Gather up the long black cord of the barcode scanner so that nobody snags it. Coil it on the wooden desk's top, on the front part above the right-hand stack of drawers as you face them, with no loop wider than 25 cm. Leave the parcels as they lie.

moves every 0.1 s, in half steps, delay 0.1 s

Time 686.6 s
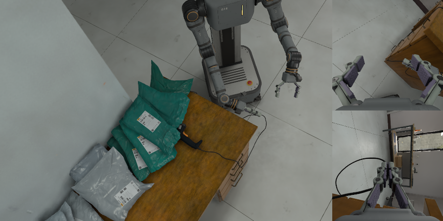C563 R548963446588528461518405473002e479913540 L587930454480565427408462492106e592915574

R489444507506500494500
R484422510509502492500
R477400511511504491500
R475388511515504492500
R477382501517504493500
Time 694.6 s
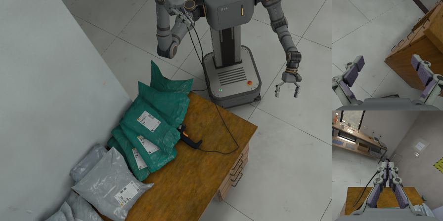C563 R471761470550507414427450453002e432832493 L587930454480565427408462492106e592915574

hold
hold
hold
hold
hold
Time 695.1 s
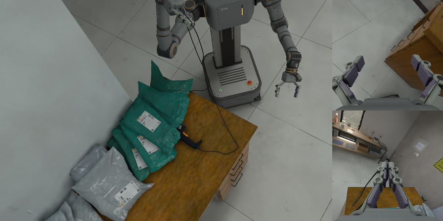C563 R471761470550507414427450453002e432832493 L587930454480565427408462492106e592915574

hold
hold
hold
hold
hold
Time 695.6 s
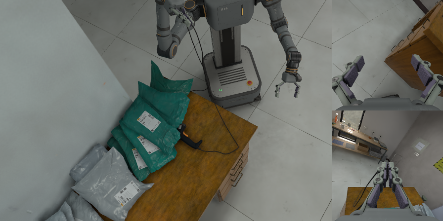C563 R471761470550507414427450453002e432832493 L587930454480565427408462492106e592915574

hold
hold
hold
hold
hold
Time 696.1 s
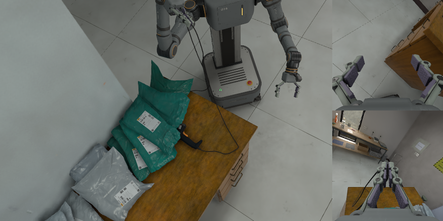C563 R471761470550507414427450453002e432832493 L587930454480565427408462492106e592915574

hold
hold
hold
R499504496500502500500
R496510486500506500500
R492522466501510498500
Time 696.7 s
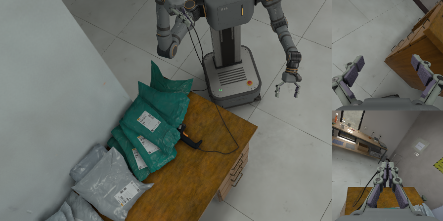C563 R471761469550507414427450454002e432833493 L587930454480565427408462492106e592915574

R490532448502514494500
R486542432502520492500
R485546424505522491500
R487548418505524491500
R489548417504522493500
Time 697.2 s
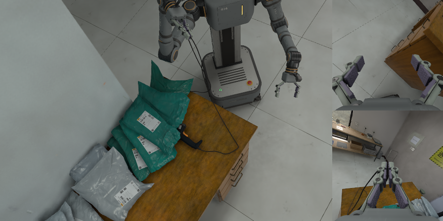C563 R469768457540507409420453462002e432842492 L587930454480565427408462492106e592915573

R491546413506522496500
R493544411507520498500
R498542411508520501500
R502542410509518505500
R507540410509518505500
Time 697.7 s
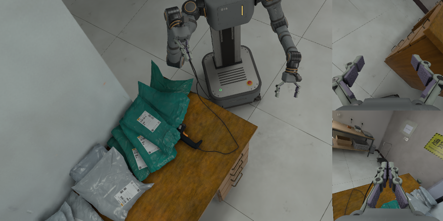C563 R467780435524511404413458474002e445854489 L587930454480565427408462492106e592915574

R511540409509518505500
R515540410509518505500
R520540412509518505500
R524540413509516505500
R530540415507514504500
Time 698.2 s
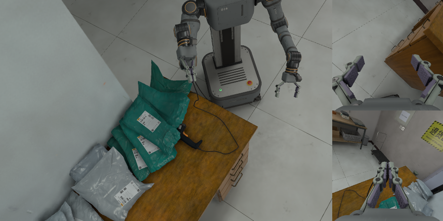C563 R469789416512519403412456481002e458857487 L587930454480565427408462492106e592915574

R534542416507510504500
R539544420508506502500
R541546425508502502500
R548548430508500501500
R555550436506498500500
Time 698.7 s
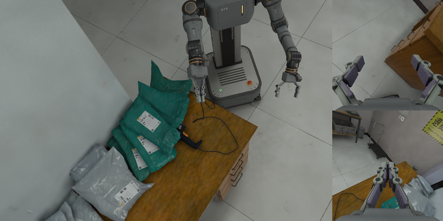C563 R477799396504526403412455484002e470857487 L587930454480565427408462492106e592915574

R560552444506498500500
R565554456508492502500
R568554466510486503500
R568554478509476505500
R569552489507466504500
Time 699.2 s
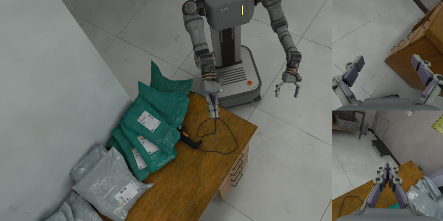C563 R490812384507532406414455478002e477857488 L587930454480565427408462492106e592915574

R569550502506460506500
R566548511506458506500
R565546519506456508500
R563546527506456508500
R561542533503456509500
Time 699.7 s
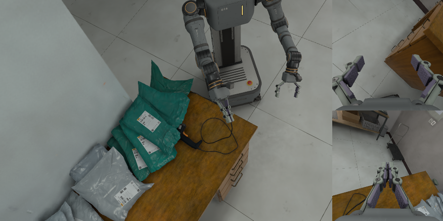C563 R505824383531538413426452453002e478861489 L587930454480565427408462492106e592915574

R555540537501456511500
R550536540498456514500
R543536542495456515500
R539532542493458515500
R536532543491458514500
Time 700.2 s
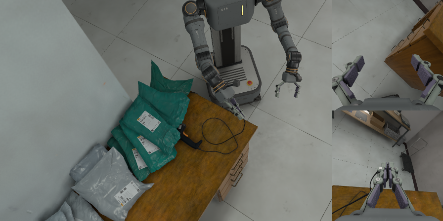C563 R519834392555542428453445431002e477867490 L587930454480565427408462492106e592915574

R533526540491462514500
R528524537493466515500
R520516530494474511500
R512510521496482507500
R504504512
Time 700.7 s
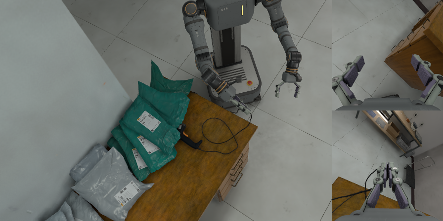C563 R525840399567545441477437426002e477870491 L587930454480565427408462492106e592915574

hold
hold
hold
R499498502
hold
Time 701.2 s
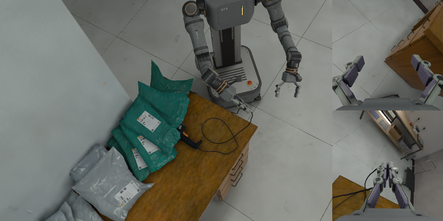C563 R526841400569545443479437425002e477870491 L587930454480565427408462492106e592915574

R497498501
hold
hold
hold
hold
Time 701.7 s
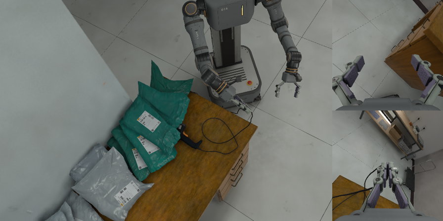C563 R525841400569545443479437425002e476870491 L587930454480565427408462492106e592915574

hold
hold
R494494500501504498500
R489488496501508496500
R477478488502516494500
R464468480501524492500
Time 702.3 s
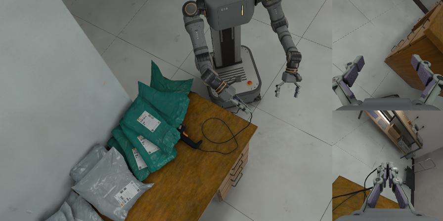C563 R524840399567544441476437426002e476870491 L587930454480565427408462492106e592915574

R454458474502534488500
R448454472502538486500
R445450474501542484500
R442450477501542484500
R441450481501542484500
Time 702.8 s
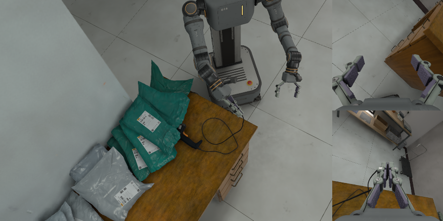C563 R514831393554540426451443434002e475868490 L587930454480565427408462492106e592915574

R440448484501542485500
R437446492501540485500
R435442500499540485500
R427438510496536486500
R422432519493532489500
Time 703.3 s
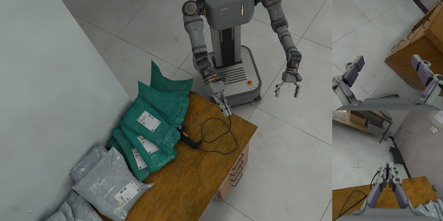C563 R498818390531534411425451455002e474863489 L587930454480565427408462492106e592915574

R419430530492526493500
R420428539492524493500
R426424545490522492500
R431422549489522494500
R440416550489518494500
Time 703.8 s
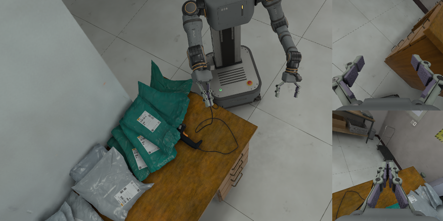C563 R481802398515526405416453474002e468860487 L587930454480565427408462492106e593915574

R446410550489516494500
R455404546489510494500
R463400543489504496500
R474402536488500498500
R482412530488498498500
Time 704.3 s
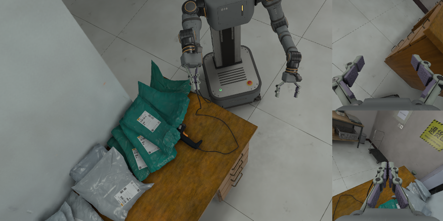C563 R472783407509519402412455483002e464851486 L587930454480565427408462492106e592915574

R486434523490498497500
R491456514494498498500
R497476510
hold
hold
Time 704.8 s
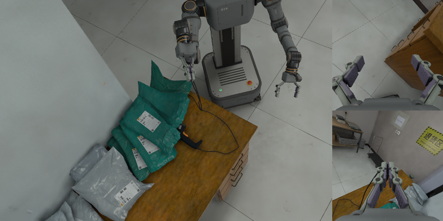C563 R469771410511514402412455484002e462842485 L587930454480565427408462492106e592915574

hold
hold
hold
R499498502
hold
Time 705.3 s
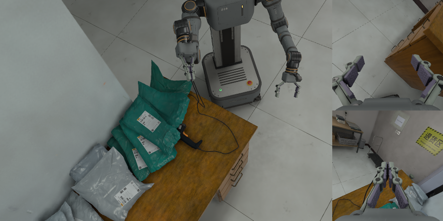C563 R469771410511514402412455484002e462842485 L587930454480565427408462492106e592915574

hold
hold
hold
hold
hold
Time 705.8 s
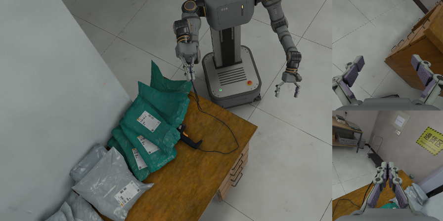C563 R469771410511514402412455484002e462842485 L587930454480565427408462492106e592915574

hold
hold
hold
hold
hold
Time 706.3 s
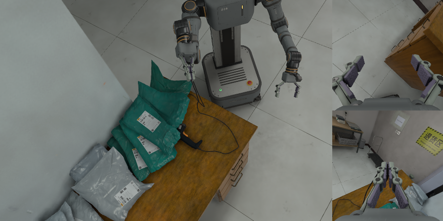C563 R469771410511514402412455484002e462842485 L587930454480565427408462492106e592915574

hold
hold
hold
hold
hold
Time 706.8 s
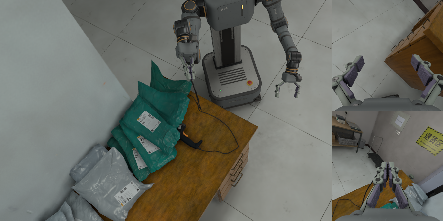C563 R469771410511514402412455484002e462842485 L587930454480565427408462492106e592915574

hold
hold
hold
hold
hold
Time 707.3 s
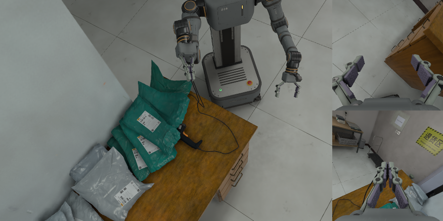C563 R469771410511514402412455484002e462842485 L587930454480565427408462492106e592915574

hold
hold
hold
hold
hold
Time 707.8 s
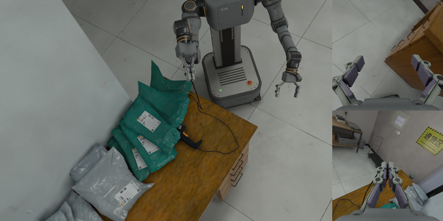C563 R469771410511514402412455484002e462842485 L587930454480565427408462492106e592915574

hold
hold
hold
hold
hold
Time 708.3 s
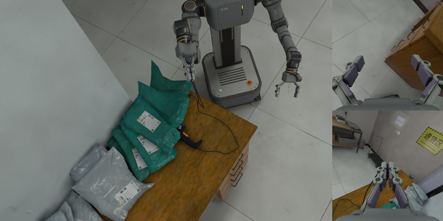C563 R469771410511514402412455484002e462842485 L587930454480565427408462492106e592915574

hold
hold
hold
hold
R498506506
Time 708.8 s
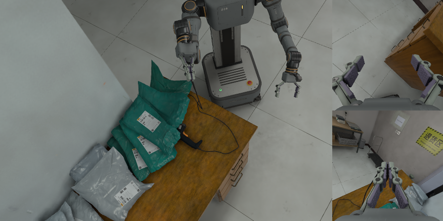C563 R469771410511514402412455484002e462842485 L587930454480565427408462492106e592915574

R495518509
R491538514502500501500
R491556516504500499500
R494574506508502501500
R502582492510504501500
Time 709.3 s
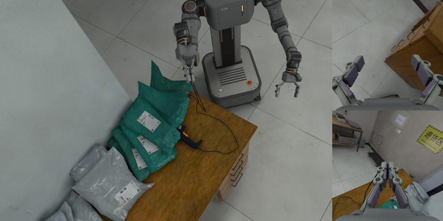C563 R468779412511515402412455484002e460848485 L587930454480565427408462492106e592915574

R514580471510506503500
R524572451510508503500
R533562437508508502500
R538556430508506502500
R543552428508504501500
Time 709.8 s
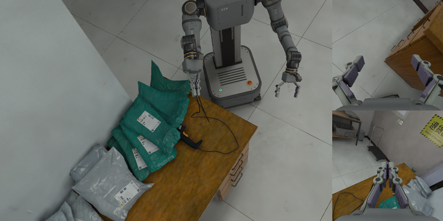C563 R472796403505522403412455485002e464858487 L587930454480565427408462492106e592915574

R547550427508502501500
R554548431508500501500 L499498502
R559548437508498501500
R566548448510492501500
R569548457510486503500
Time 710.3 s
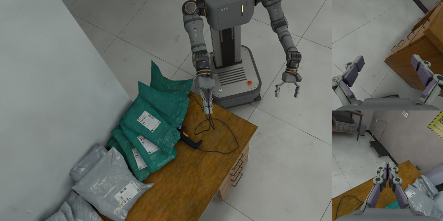C563 R484808386504530405412455482002e474858487 L587930454480565427408462492106e592915574

R570548472509476505500
R570550485506468506500
R568550497506462506500
R567548507506458506500
R566546517506456506500
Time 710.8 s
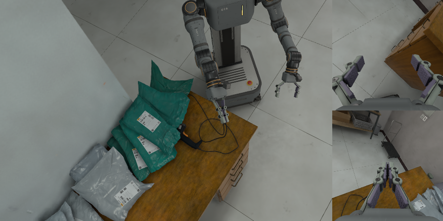C563 R500820381522536409420453462002e478858488 L587930454480565427408462492106e592915574

R563546525506454508500
R559544532503456509500
R553540536500456513500
R548536539498456514500
R544532540495456515500
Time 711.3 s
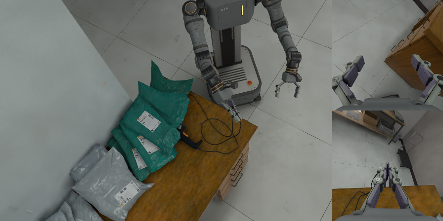C563 R514830387547541422441449437002e477863489 L587930454480565427408462492106e592915574

R539532542493458515500
R536530543491460516500
R532528542491462514500
R529524539492466512500
R520518530495474509500
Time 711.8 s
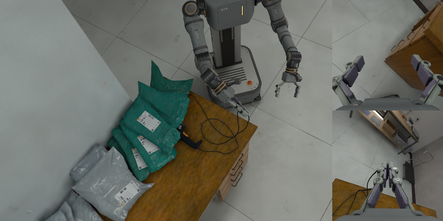C563 R523838397565544438471439426002e476869491 L587930454480565427408462492106e592915574

R513510519496482507500
R505504510499490504500
hold
R499496504
R499496504
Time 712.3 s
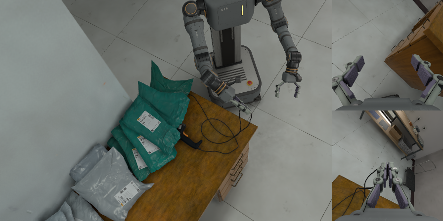C563 R525840399569545443479437425002e476869491 L587930454480565427408462492106e592915574

hold
hold
hold
hold
hold
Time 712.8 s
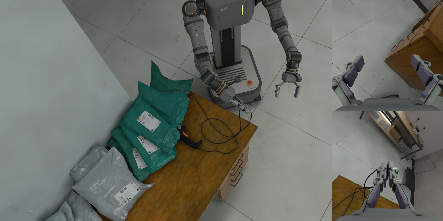C563 R525840399569545443479437425002e476869491 L587930454480565427408462492106e592915574

R497500501497498501500
R494504500494494504500
R487512496491488510500
R481518494485482514500
R475524492481478519500
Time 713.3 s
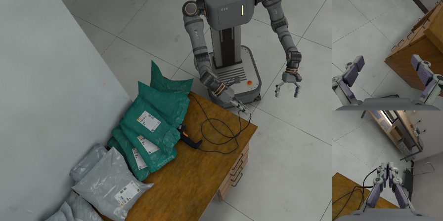C563 R524842398570545445485433427002e475869491 L587930454480565427408462492106e592915574

R471528491478476522500
R471530491475474524500
R470528490475472524500
R471530491475472524500
R470530490475472524500
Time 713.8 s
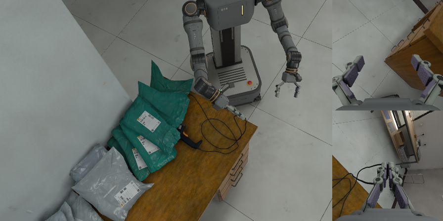C563 R517849395573548451514420442002e469868489 L587930454480565427408462492106e592915574

R471530493475472524500
R471530493475472524500
R470530494475472524500
R470530496474472523500
R470528496472474522500
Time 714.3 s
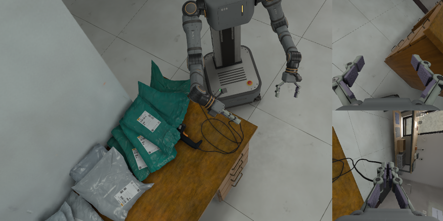C563 R511856393574552457537416461002e465866489 L587930454480565427408462492106e592915574

R469530498472474520500
R471530499472474520500
R470530501472474520500
R470530501470476522500
R472530503470476522500
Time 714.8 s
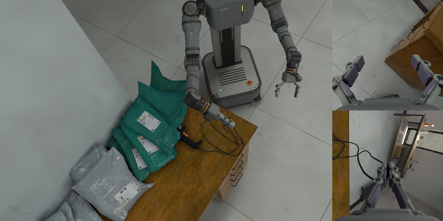C563 R504864392573555461557418493002e461866489 L587930454480565427408462492106e592915574

R471530505470476522500
R470530507472474520500
R467536510474476521500
R461544515476478522500
R456552519480482521500
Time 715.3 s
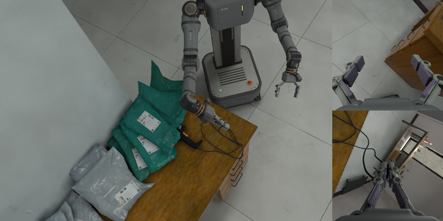C563 R498871393572558462568429519002e458868490 L587930454480565427408462492106e592915574

R452560524486486518500
R452564531492490516500
R452568537495494515500
R455568542497496516500
R456568544499498515500
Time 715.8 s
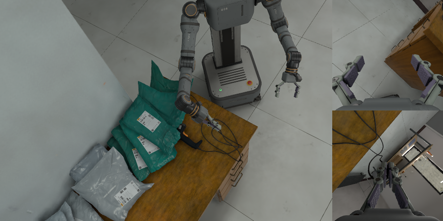C563 R486887400566565462575442532002e450880497 L587930454480565427408462492106e592915574

R458568545501498515500
R457568547503500516500
R459568548508506515500
R459568548514514515500
R459568548520520515500
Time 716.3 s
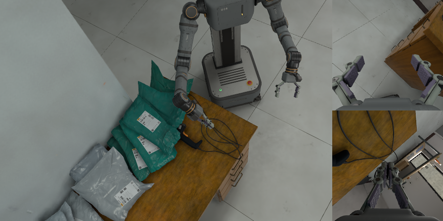C563 R476902410557573463582450527002e443890506 L587930454480565427408462492106e592915574

R460568546524526516500
R460566544527528515500
R464564541529530516500
R467556536529530516500
R471550531527530513500
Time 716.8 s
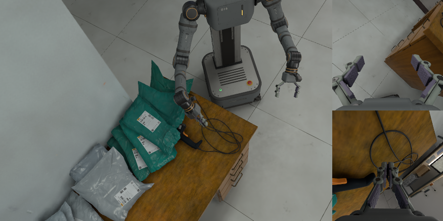C563 R467917419540586469591458499002e441896513 L587930454480565427408462492106e592915574

R477544526526532511500
R479538520524534510500
R484530516522532509500
R487524513518528510500
R492516510514522509500
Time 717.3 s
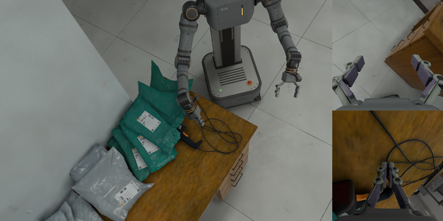C563 R463926423526594477590468470002e444897513 L587930454480565427408462492106e592915574

R496508507509514505500
hold
R497504503
hold
hold
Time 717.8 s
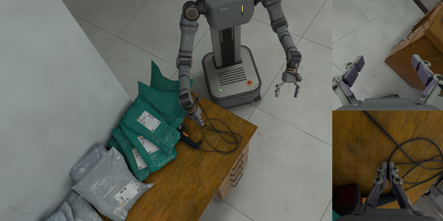C563 R463927423523595479588471463003e445897513 L587930454480565427408462492106e592915574

R499498502500500500500
hold
hold
hold
R499498502500500500500
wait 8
R499498502500500500517
hold
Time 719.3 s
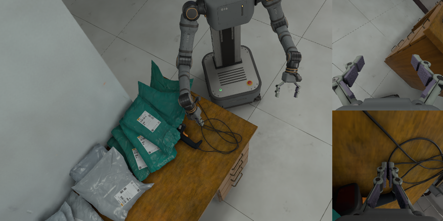C563 R463927423523595479588471463003e445897512 L587930454480565427408462492106e592915574

hold
hold
hold
hold
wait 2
R499496504
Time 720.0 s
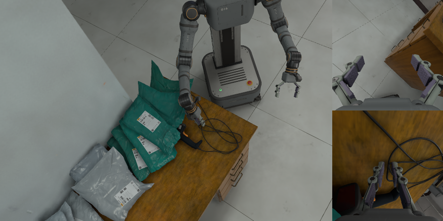C563 R462927423523595479588471463019e445897512 L587930454480565427408462492106e592915574

R498490506499500502500
R496474507
R496456507
R494442506
R494436504501502498500
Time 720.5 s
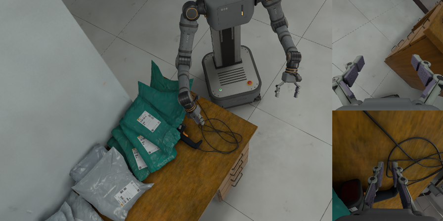C563 R462920424522595479588471463020e444896512 L587930454480565427408462492106e592915574

R497442503501510496500
R502450501502516492500
R508464496502526488500
R511474491501532484500
R514482488502538482500
